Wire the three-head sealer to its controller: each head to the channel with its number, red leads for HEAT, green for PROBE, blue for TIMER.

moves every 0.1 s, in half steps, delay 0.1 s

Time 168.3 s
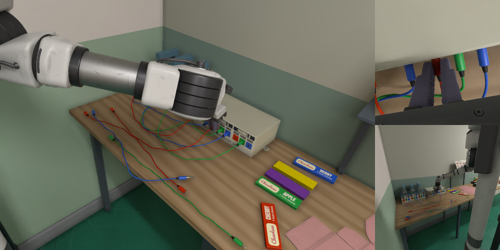C535 R534648456524594524571500430010e508558359

R499498498
R499498498500500500500
R499498498
hold
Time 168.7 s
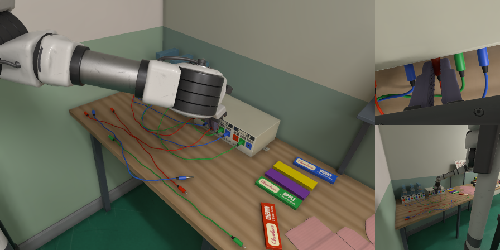C535 R534648456524594525571500430010e509557359

R499498498500500500510
R499498498500500500507
hold
hold
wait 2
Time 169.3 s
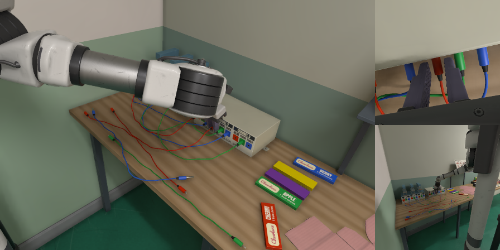C535 R534647456524594525571500430020e509557359

R499500498
R498490497
R494476495500498500506
R479466496500496500500
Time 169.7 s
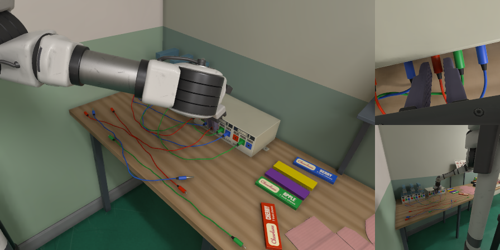C535 R534647456524594524571500430017e509557359

R464464500500492500500
R450476511500482500500e502480496
R434490523500474500500e502488509
R419498532500468500500e502494519
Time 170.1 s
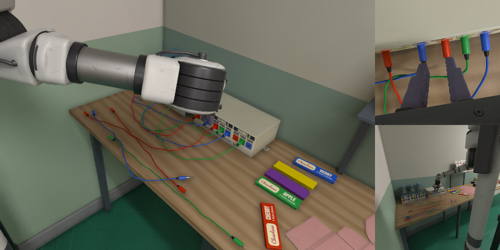C535 R527640456523594526576500435023e509553356

R408498535500466500500e501498522
R404498536500464500500e502496532
R402498537500462500500
R402500537500462500500
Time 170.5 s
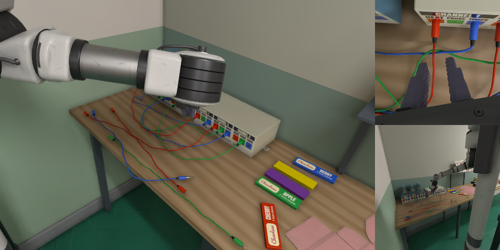C535 R508639463516594531590500456023e509552361

R404500536500462500500
R404500536500462500500e497502548
R404500536501464502500e494498555
R403502534501464502500
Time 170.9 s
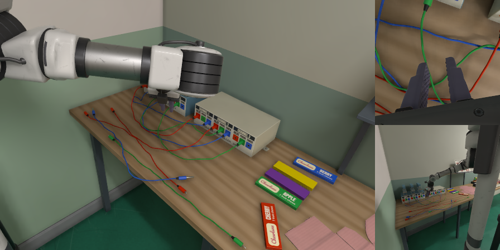C535 R490639470508594534598499480023e509552370

R403502534500462500500
R403504534500462500500
R403508534500464500500e486504564
R403510534500464500500e481504570
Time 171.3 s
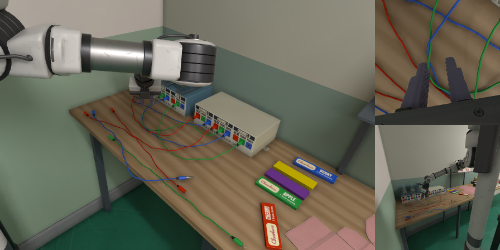C535 R466640478497594535599499511023e507554382

R406512535500462500500e477512568
R407514533500464500500e474514565
R410516531501466502500e470514566
R421516525500470500500e471514558
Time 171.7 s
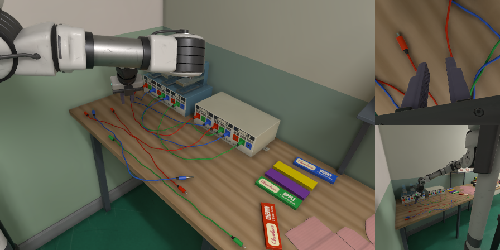C535 R446642486488594533593499537023e502556397

R437514520500476500500e476512544
R458508514500484500500e482506532
R476504508500490500500
R490502503
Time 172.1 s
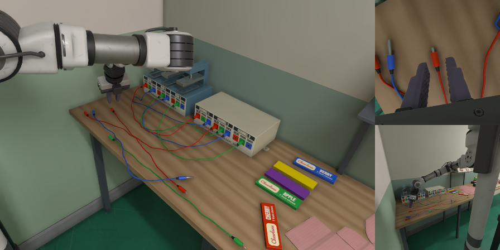C535 R432645490482594530585500553023e497558408

hold
R500500500
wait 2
R500508500
R502516499
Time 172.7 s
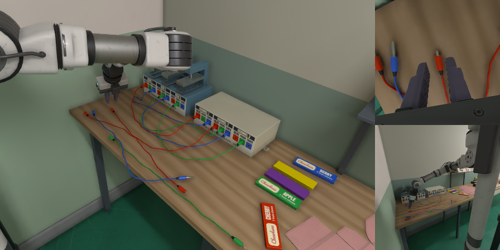C535 R431646490481594529583500555023e496558409

R502528499500500503500
R502534499
R500534497500502500500
R500530497
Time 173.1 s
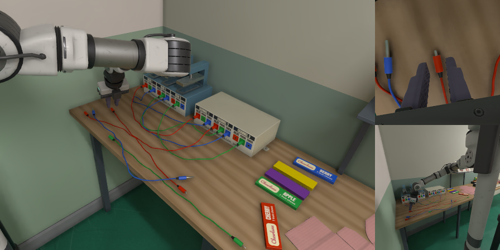C535 R431651490480594529584501555023e495562408

R500524500e495508504
R500518500
R500510500
R500504500
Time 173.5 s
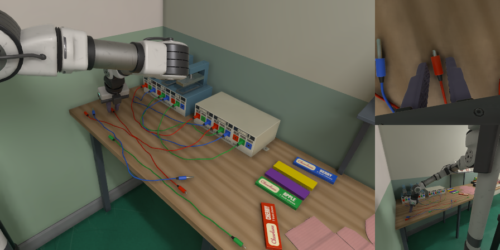C535 R431657490481594529584500554023e494564409

hold
R500500500500500500477
hold
hold
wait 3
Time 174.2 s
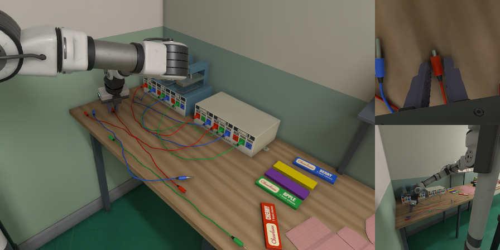C535 R431657490481594529584500554012e494565409

hold
hold
R500488500
R500474500
R505460504500506500500
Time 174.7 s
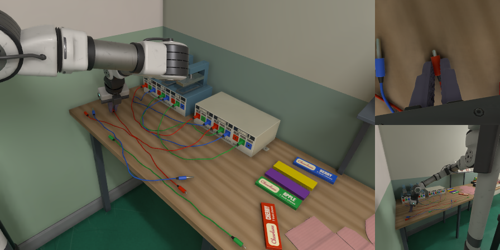C535 R431657490481594529584500554010e494564409

R512454506500512500500
R523456513500522500500e511476491
R531466517500530500500e508482494
R537472522500534500500e505488496
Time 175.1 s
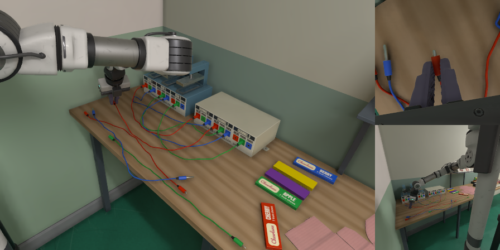C535 R433648491482594531587500549010e496560407

R539474521500536500500e503490498
R539478521500538500500
R537482519500538500500
R537488519500538500500
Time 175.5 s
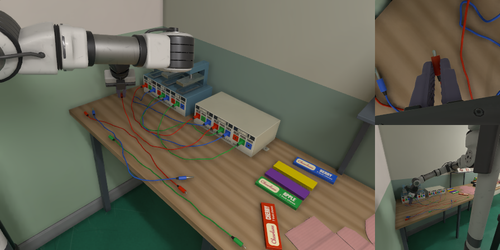C535 R442641496492594534598500521010e497558407

R537492519500538500500
R537496519500538500500e494500509
R537498519500536500500
R539500521502536499500
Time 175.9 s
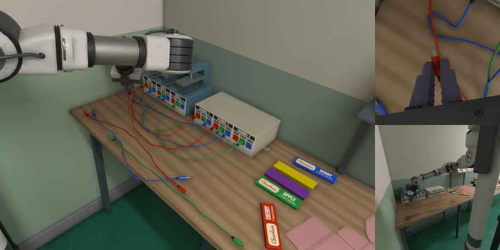C535 R450639500502594535600501493010e497559407

R537502519500538500500
R539502518500538500500
R537504519500536500500e489504516
R536504518500536500500e487504520
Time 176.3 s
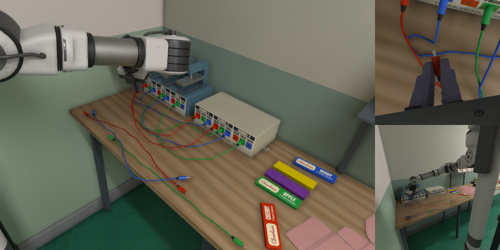C535 R457640504510594534595501469010e495561409

R538504516500538500500e488506517
R538506516500538500500e486508518
R535508516500534500500
R531518517500526500500
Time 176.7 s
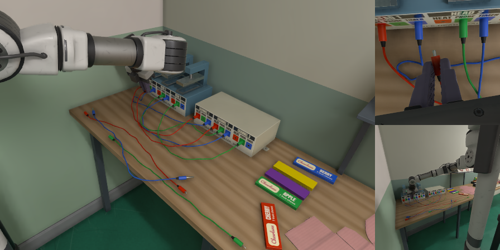C535 R465641508519594529583501444010e492562413

R525528516502516499500
R518530514500508497500
R511524511
R504514505500500500500
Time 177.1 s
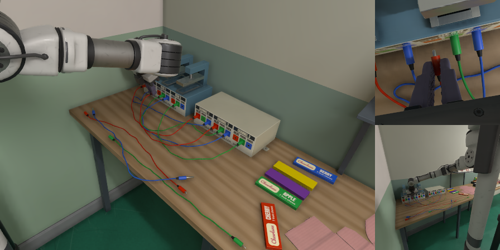C535 R472646511525593525572500430010e489565416

hold
hold
R500500500
hold
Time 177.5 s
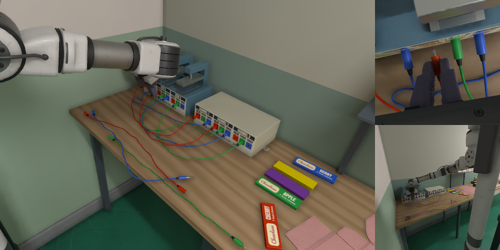C535 R472648512525593525572500430010e489567416

hold
R501500502
R504498505
R503498508
R505498506
R508500507
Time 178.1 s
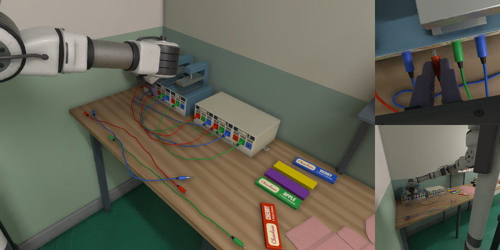C535 R473647513525593525572500430010e488567417

R508500507
R509500508
R510500510
R513500513503500498500
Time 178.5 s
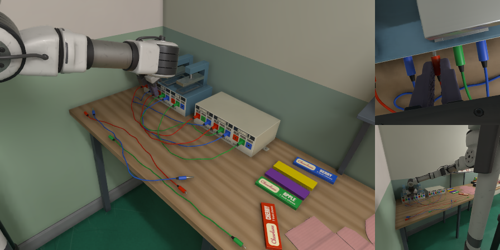C535 R473647514524594525572500430010e488567417

R515500516505500496500e498496504
R516500518506500495500e498494507
R519500521
R519500521
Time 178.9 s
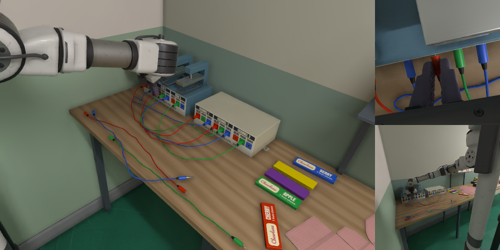C535 R474647514525594524571499430010e487566418

hold
hold
R506500508504500499500
R500500500503500500500
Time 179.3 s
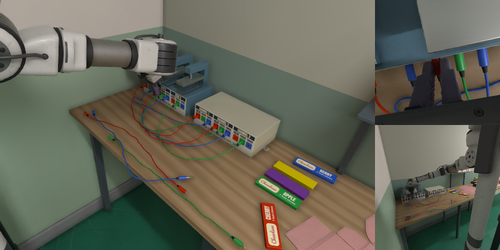C535 R475647515525594524571499430010e487566419

R499500498
R497500500
hold
hold
R499500498500500500510
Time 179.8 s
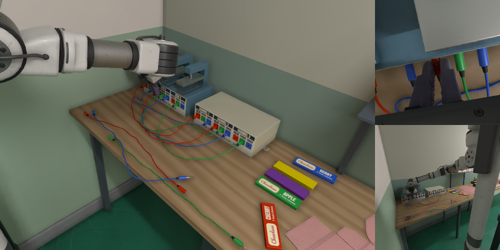C535 R475648515525593525571500430010e488566418

R499500498500500500507
hold
hold
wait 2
R499492498
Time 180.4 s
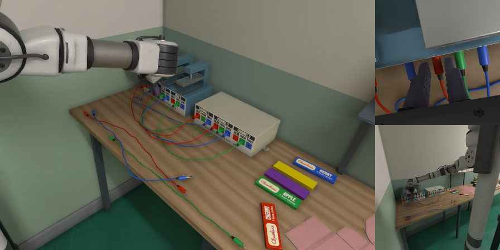C535 R474648515525593526571500430020e488566418

R495482496
R487470490500496500500
R477464483500492500500e516476488
R465468477500484500500e517476487
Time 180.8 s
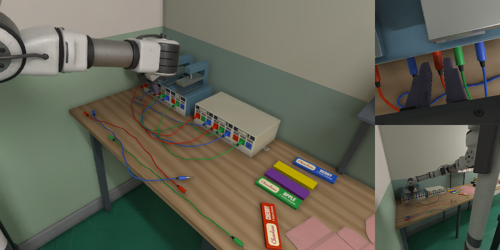C535 R473644514525593526572500431017e489565417

R451484475498474501500e515484486
R440496471498466501503
R437498470500464500500
R433498468500462500500
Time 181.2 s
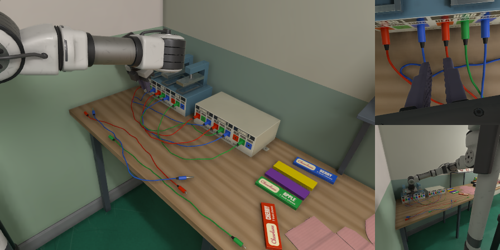C535 R463640508519594529583500445017e492561413

R433500468500462500500e507492492
R433500468500462500500e505488496
R433500468500462500500
R432502467498462501500
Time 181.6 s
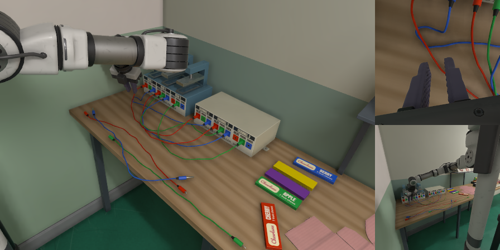C535 R449639501511593534595500470020e494560411

R432504467498462501500
R433508468500462500500e498496504
R434510467500462500500e496494508
R433514466500462500500e494498509
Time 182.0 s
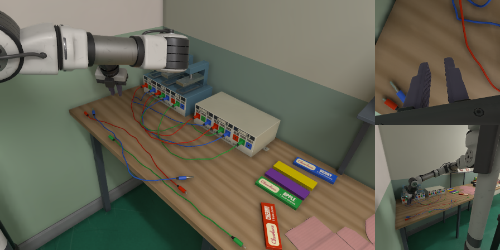C535 R434640494501594535600500498020e494560411

R432516467500462500500
R438518469500464500500
R447518473498470501500
R459514479498478501500
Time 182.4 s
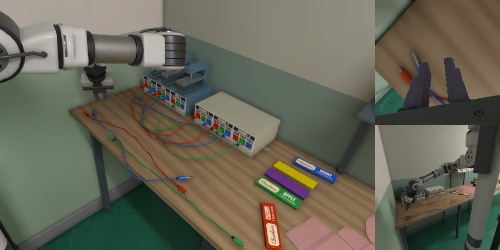C535 R420643487491593534597500526020e493560413

R472508486500484500500
R486504491
R495502496500498500500
hold
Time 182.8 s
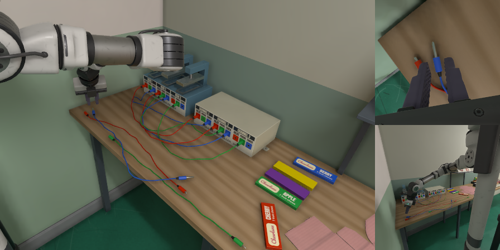C535 R414645484487594533593500538020e491562415

hold
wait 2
R501500502
hold
hold
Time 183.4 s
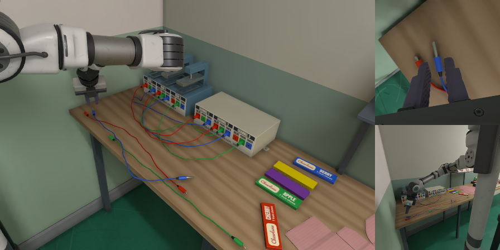C535 R414646484487594533593500538020e491562415

hold
R502508499
R502518496e498502501
R501528494
R501532494
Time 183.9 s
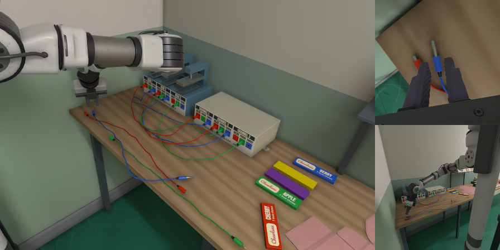C535 R414648483487594533593500538020e491562415

R500534497
R500530497
R500524500
R500518500
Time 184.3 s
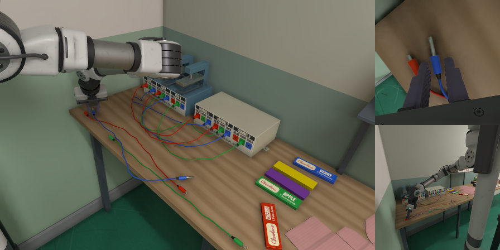C535 R414655482487594533593500538020e490566414

hold
R500504500
hold
R500500500500500500480
hold
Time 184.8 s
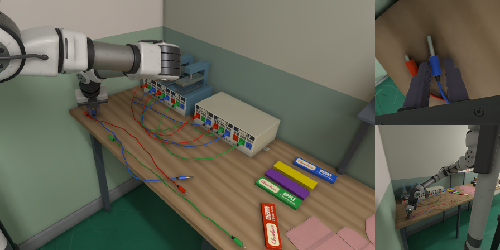C535 R414657483487594533593500538020e490568414

hold
hold
hold
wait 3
R500488500
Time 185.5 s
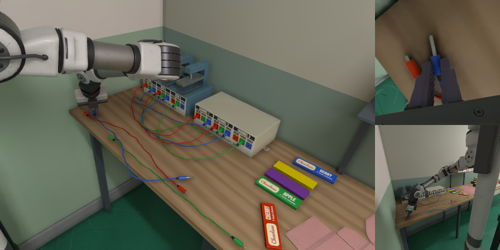C535 R414657483487594533593500538010e490568414

R502474499
R512460499500504500500e512472496
R524454499500510500500e517466489
R546458500500520500500
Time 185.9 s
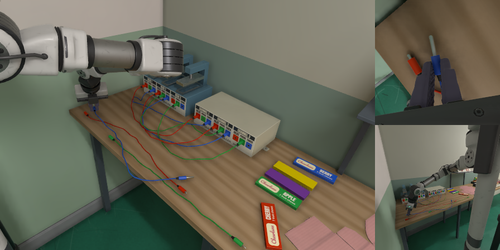C535 R415652482487594533593500537010e491565414

R566466500500528500500
R581470501500534500500
R587470499500536500500
R590476499500538500500e528482454
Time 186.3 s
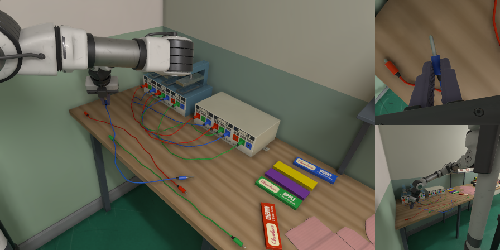C535 R430643482495594535599500515010e497560406

R592482498500538500500e523484457
R592490498500538500500e518490461
R590494499500538500500
R590498499500536500500
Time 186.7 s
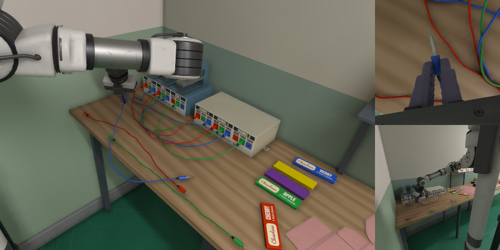C535 R450640482504594535599500486010e502558396

R592500498500536500500
R590502496500538500500e510500470
R589504497499538498500e507500477
R590506496499538498500e505502481
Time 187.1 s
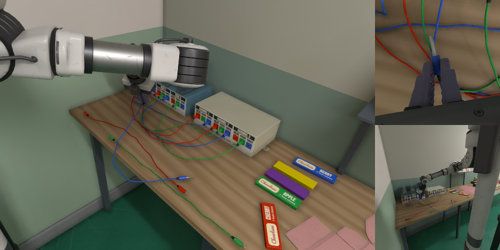C535 R469640481514594532592500460010e505558389

R588506496500538500500e504506482
R583506497500534500500e504506482
R574508498500530500500e501508489
R558518503502522499500e499510496
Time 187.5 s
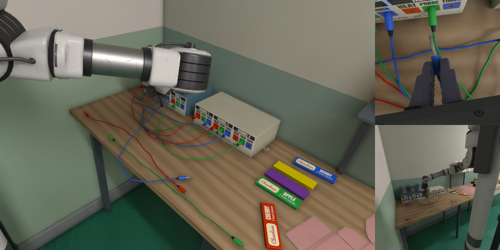C535 R487641481522594527578500437010e506559385

R540526507502514499500
R524530509
R513526507500502500500
R506514505
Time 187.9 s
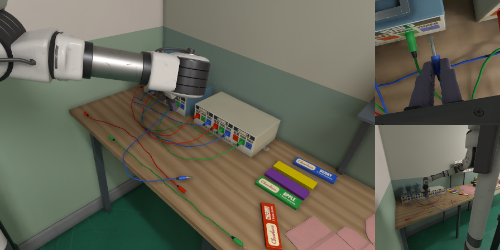C535 R495646482524594525572500430010e505562385

hold
hold
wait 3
R501500502
R504500505
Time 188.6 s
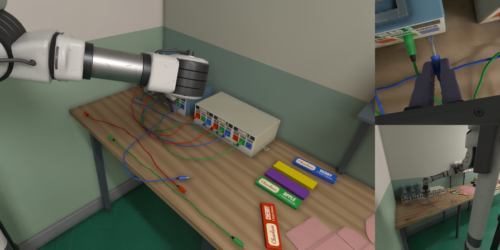C535 R496648483525594525572500430010e505563385

R506498505
R508498507
R509500508
R507500510
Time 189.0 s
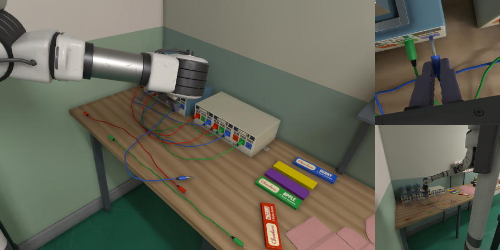C535 R497647484524594526572500430010e504563386

R506500508
R508500507
R509500508
R510500510
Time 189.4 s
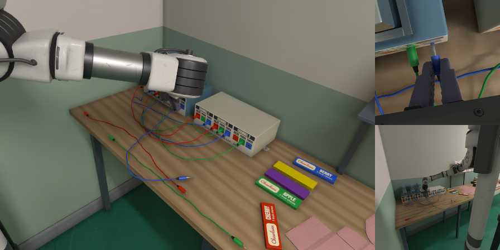C535 R499647485524594525572500430010e504563387

R511500511
R511500511503500498500
R511500511
R515500513502500496500e499494508
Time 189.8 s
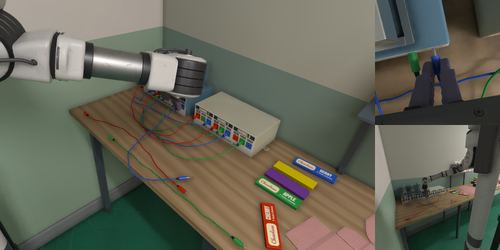C535 R500647487524594525571500430010e504564388

R518500517e499494508
R519500518505500496500e498500507
R520500520e498500504
R519500518506500495500
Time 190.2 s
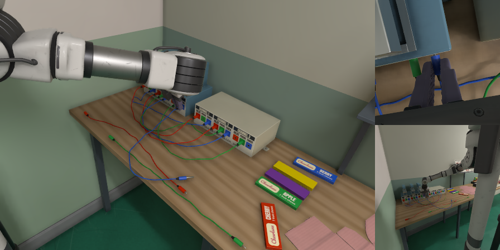C535 R501647488525594525571500430010e503563390

R517500515
hold
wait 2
R508498507502500499500
R499500498500500500500
